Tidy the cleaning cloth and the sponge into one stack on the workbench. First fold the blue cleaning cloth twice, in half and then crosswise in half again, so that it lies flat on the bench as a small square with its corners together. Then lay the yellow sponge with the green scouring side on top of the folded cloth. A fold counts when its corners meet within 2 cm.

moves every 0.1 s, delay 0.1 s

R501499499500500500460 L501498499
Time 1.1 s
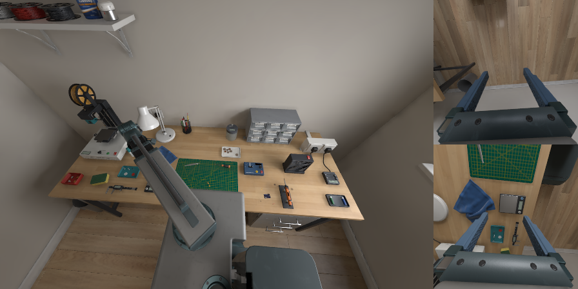C551 R404676363500600500492500400080e420613344 L290676203500600500493500400080e315613202

R498499501501501501460
R493498503503504502460
R486498506506507503500
R479497510509511503500
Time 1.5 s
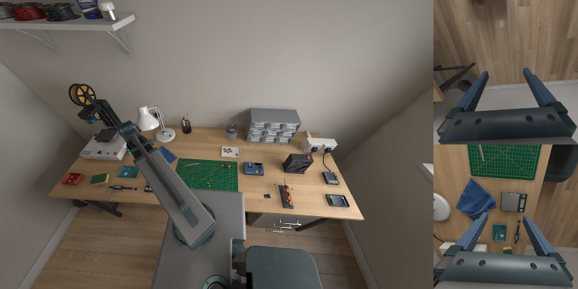C551 R401676365498600504486504401069e418613343 L290676203500600500493500400080e315613202

R475496512510513504460
R473495512510513506471
R473494512510513507500
R473493513510514507500
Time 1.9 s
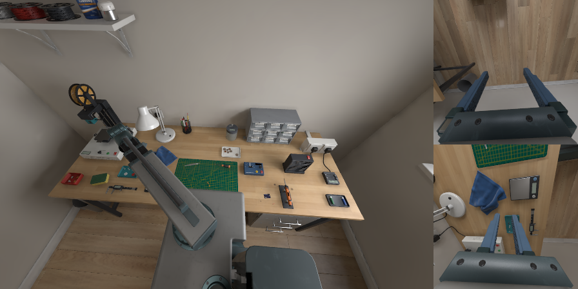C551 R389674371493598520466517407026e411613340 L290676203500600500493500400080e315613202

R474492515510514507500
R475491516510513508500
R479489519510512509500 L501498500
R482488522509512509500
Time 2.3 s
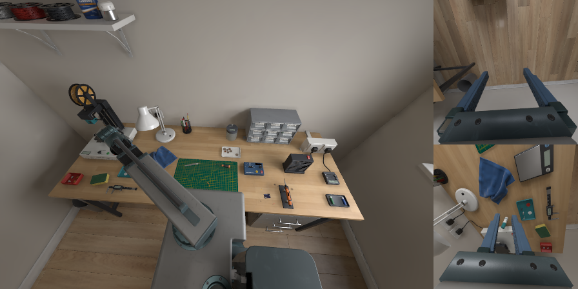C551 R378671378488592536446525420026e404613339 L290676203500600500493500400080e315613202

R483488524509512509500
R483487525509512510500
R483486525509512511500
R484485524509512511500
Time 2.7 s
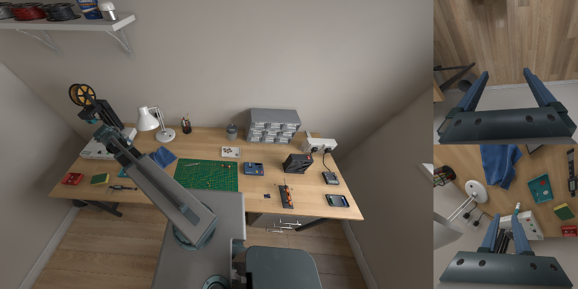C551 R370666389484585551429525435026e399613341 L290676203500600500493500400080e315613202

R484484524509511511500
R484483524509510511500
R486485520507508510500
R490488513505506508500
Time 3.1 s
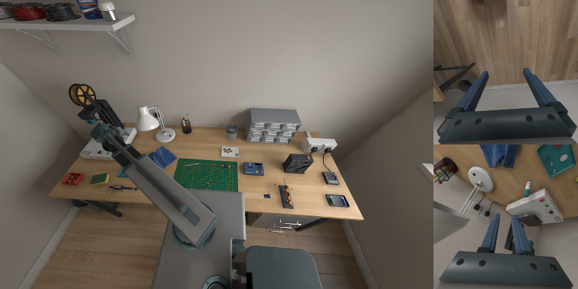C551 R363660400480575563416520449026e395613344 L290676203500600500493500400080e315613202

R496492507503503505500
R499496502
R501498500
hold
hold
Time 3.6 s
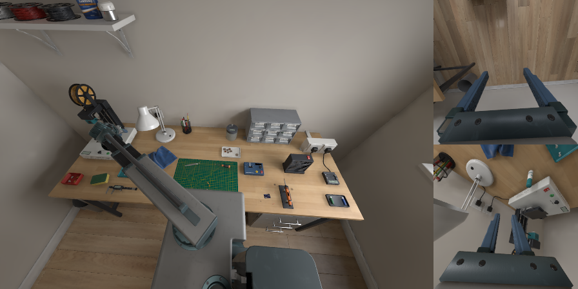C551 R362659402478573565414518452026e394613345 L290676203500600500493500400080e315613202

hold
hold
R502498499501501500500
hold
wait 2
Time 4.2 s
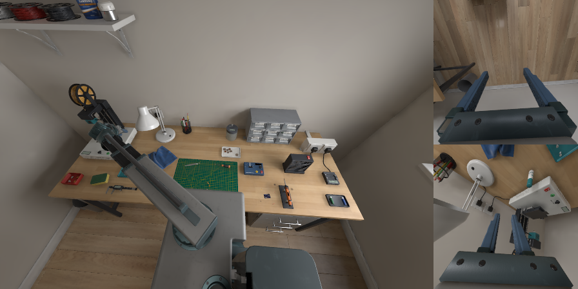C551 R362659401479572566414518453026e394613344 L290676203500600500493500400080e315613202

R501500499 L501500499
R501503499e500505500 L501503499e500505500
R501508499e500509500 L501508499e500509500
R501512500e500514501 L501512500e500514500
R501516500e500518501 L501516500e500518500
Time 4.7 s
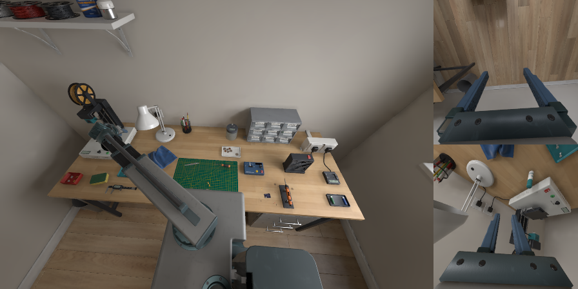C551 R362659401479572566414518453026e394614344 L290676203500600500493500400080e315614202

R501520500e500520501 L501520500e500520500
R501524499e499522502 L501524499e500522500
R501528499e499522504 L501528499e500522500
R501526499e499522503 L501527499e500522500
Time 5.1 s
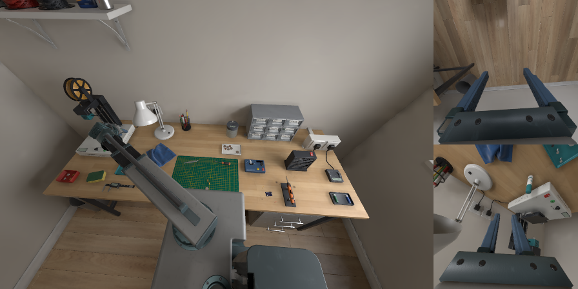C551 R362659401479573565414518452026e394614345 L290676203500600500493500400080e315614202

R501524499e500522501 L501526500e500522500
R501524499e500522501 L501527500e500522500
R501524500e500522501 L501527500e499522500
R501523500e500522501 L501526499e499522500
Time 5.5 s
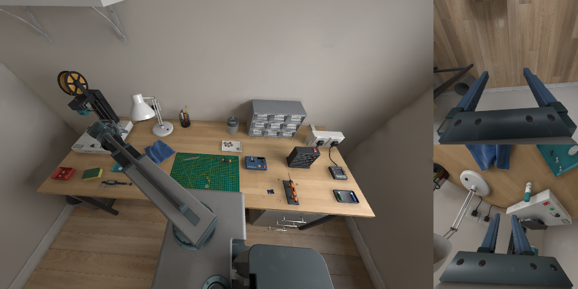C551 R362659401479574565414518452026e394613345 L290676203500600500493500400080e315613202

R501523499e500522500 L501526499e499522500
R501523499e500522500 L500526499e499522500
R501524499e500522501 L500526500e499522500
R501524499e500522501 L501526500e500522500
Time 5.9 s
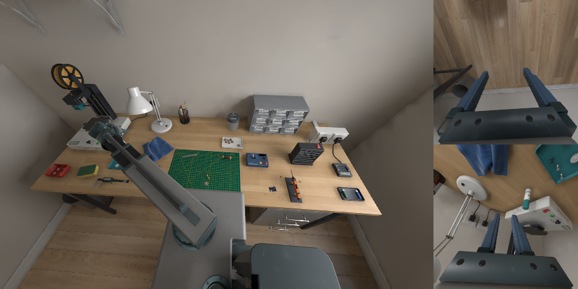C551 R362659401479573565414518452026e394614345 L290676203500600500493500400080e315614202

R501525500e499522502 L501527500e500522500
R501524500e499522501 L501527499e500522500
R501523499e500522500 L501527499e500522500
R501524499e500522500 L501527499e500522500
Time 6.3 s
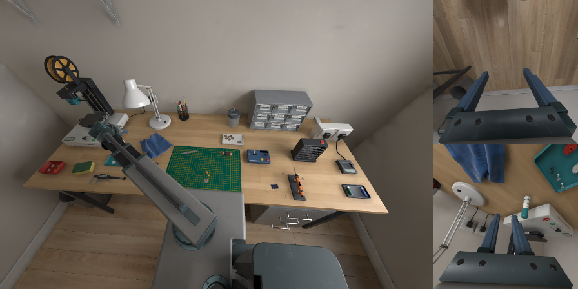C551 R362659402480574565414518452026e394614345 L290676203500600500493500400080e315614202

R501524499e499522501 L501527500e500522500
R501524500e499522501 L501527500e500522500
R500523500e500522501 L501526500e500522500
R500524500e499522501 L501527499e500522500
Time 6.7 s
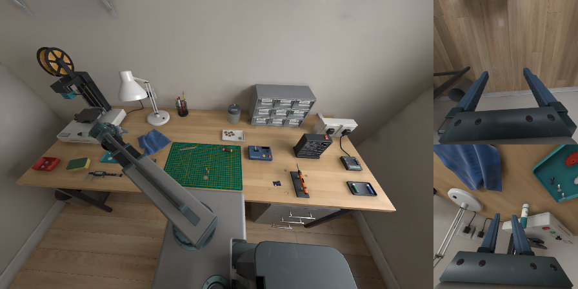C551 R362659401479574565414518452026e394614345 L290676203500600500493500400080e315614202

R501524499e500522500 L500526499e499522500
R501522499e501522500 L500525499e499522500
R501519499e501522498 L501523500e500522500
R501515499e501520498 L501518500e500520500
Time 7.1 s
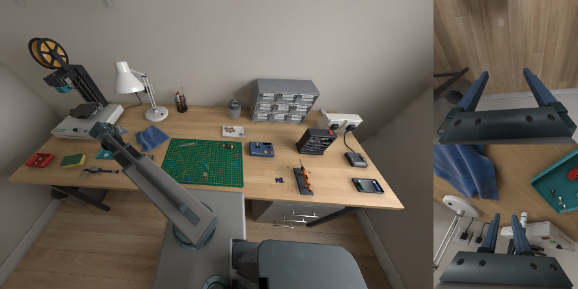C551 R362659401479573565414518452026e394613345 L290676203500600500493500400080e315613202

R501510499e500513499 L501511500e500513500
R501504500e500506501 L501504499e500506500
hold
hold
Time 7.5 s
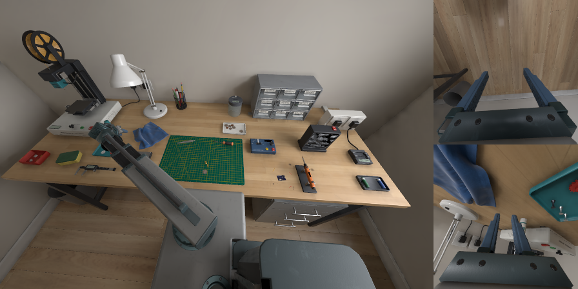C551 R362659401479572566414518453026e394613344 L290676203500600500493500400080e315613202

hold
hold
R505500505499499501500
R510501511497498502500
R516504516495498504500
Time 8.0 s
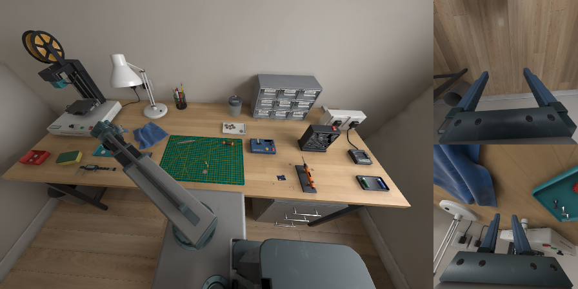C551 R363659403478573565414517452026e395613345 L290676203500600500493500400080e315613202

R519506519493498504500
R515510515490498501500
R509514509488499498500 L500498500
R505512504490499497500
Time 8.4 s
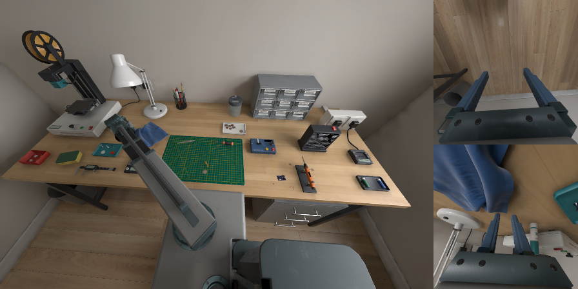C551 R370664410474581553415507447026e403613358 L290676203500600500493500400080e315613202

R503508502492499497500
R502504500
hold
hold
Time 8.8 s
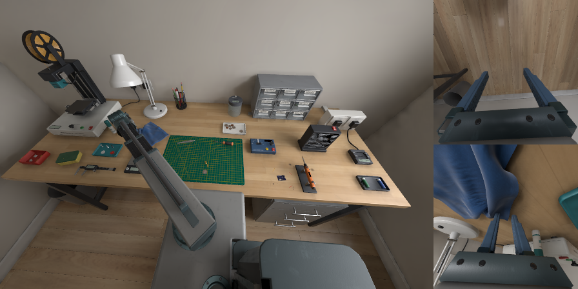C551 R371667411476585546416505446026e402613363 L290676203500600500493500400080e315613202

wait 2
R500499499499500499500
R500502499497500498500
R501503500496501498500
R501503500496501498500
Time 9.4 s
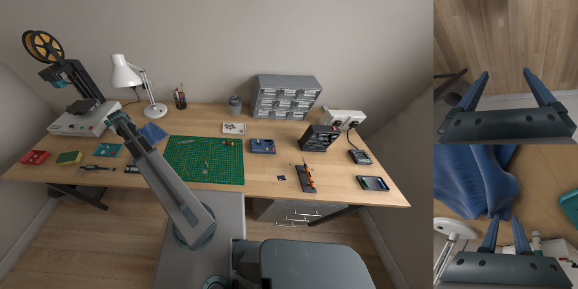C551 R370668411478587544416505446026e400613364 L290676203500600500493500400080e315613202

R501503499496500498500
R501503499495500498500
R501503500495500498500
R501498500501500501500
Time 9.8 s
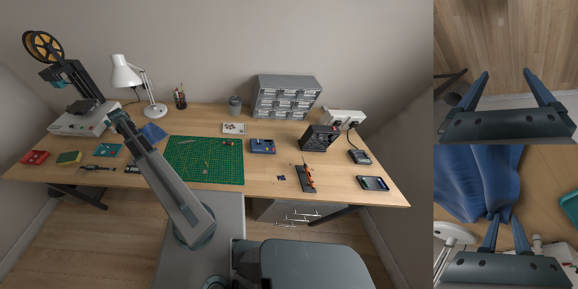C551 R370669411480590539416505446026e398613368 L289676203500600500493500400080e315613202

hold
R501498499501500501500
hold
hold
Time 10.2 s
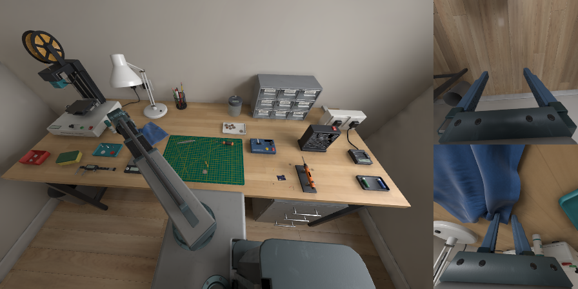C551 R371669411479589541416505446026e399613366 L290676203500600500493500400080e315613202

hold
R501499500499500500474
hold
hold
hold
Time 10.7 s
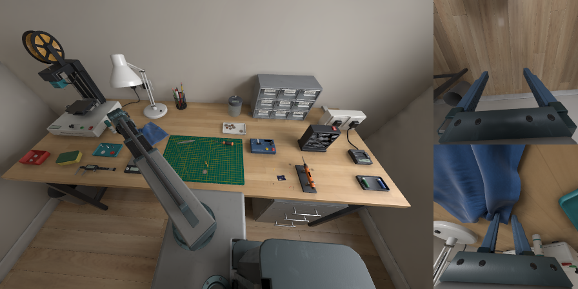C551 R371669411480589541416505446014e399613366 L290676203500600500493500400080e315613202

hold
hold
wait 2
R499497497502499502500
R498493493504497504500
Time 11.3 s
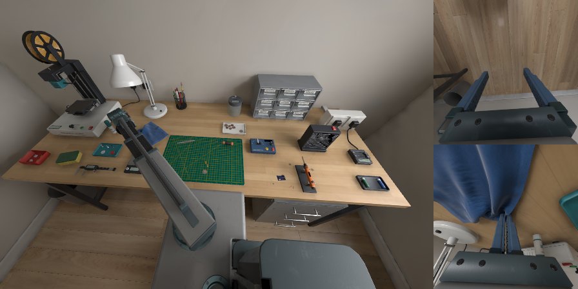C551 R371669410479588541416505446003e400613365 L290676203500600500493500400080e315613202

R498488486507494507500
R498484480509492509500
R498481478509491510500
R499481480508490511500
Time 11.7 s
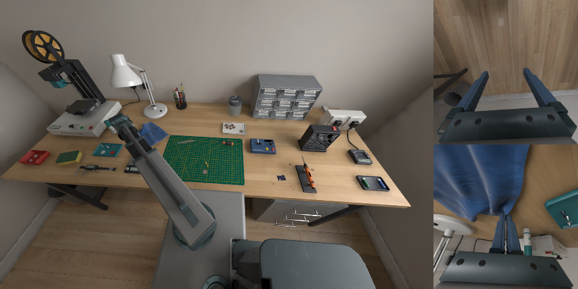C551 R369663403464580548422503438003e408613354 L290676203500600500493500400080e315613202

R503480489507488511500
R507479500508488510500
R513479512508490509500
R518480521508492509500
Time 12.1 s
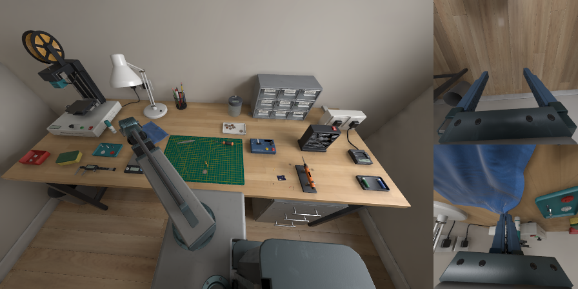C551 R372655402445567549433500426003e421613352 L290676203500600500493500400080e315613202

R523484529506495507500
R527490534
R527499537500499500500
R525506536498500497500
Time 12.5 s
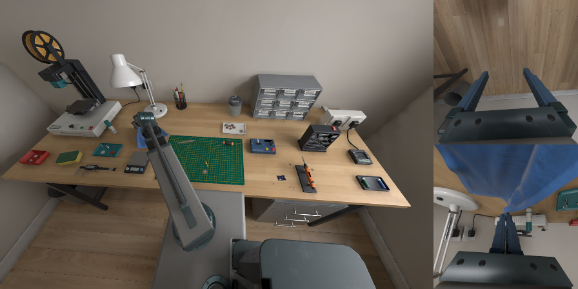C551 R383652417439561550437499422003e432613364 L290676203500600500493500400080e315613202

R519509528497500495500
R513508517497500496500
R507504508498500497500
R503500502
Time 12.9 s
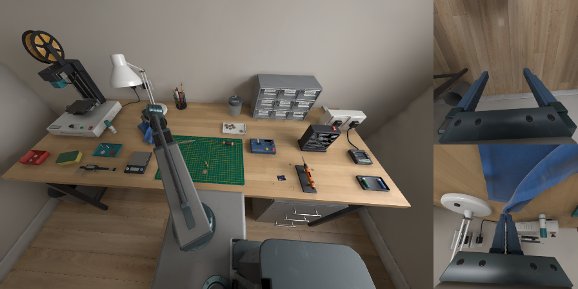C551 R388655425442567547437500422003e434613373 L290676203500600500493500400080e315613202

hold
hold
R501498499
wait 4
R503501503499501499500
R505504508498502498500
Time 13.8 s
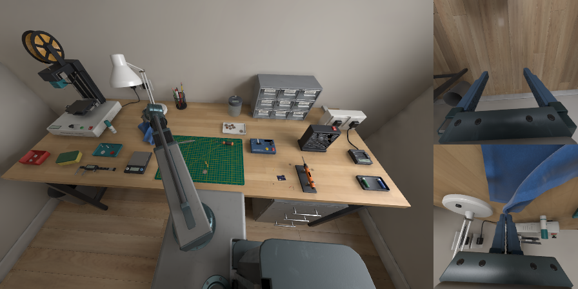C551 R389656425443567547437500423003e434613374 L290676203500600500493500400080e315613202

R508509514495503495500
R510513517494504492500
R509516513492503491500
R506516507491502490500
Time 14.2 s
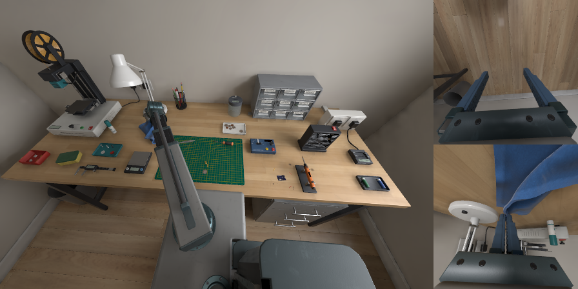C551 R391660431450574545433500425003e433613380 L290676203500600500493500400080e315613202

R504512503493501492500
R501507500495500494500
R501503499
hold
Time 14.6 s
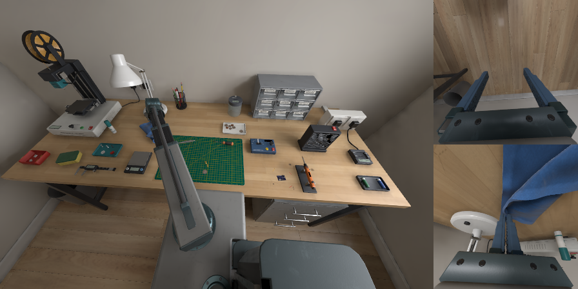C551 R393666433460584537432500426003e428613387 L290676203500600500493500400080e315613202

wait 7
R501498499500500500529
hold
hold
hold
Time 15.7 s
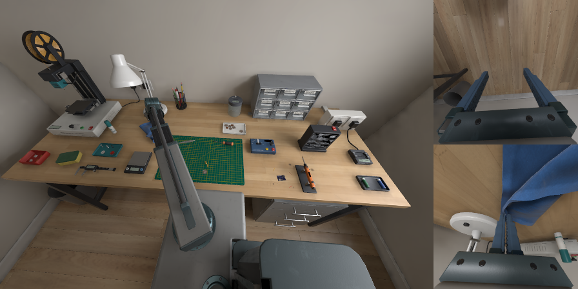C551 R393666433460584536432500427005e428613387 L290676203500600500493500400080e315613202

hold
hold
R501496499501500502500
R501491499504501504500
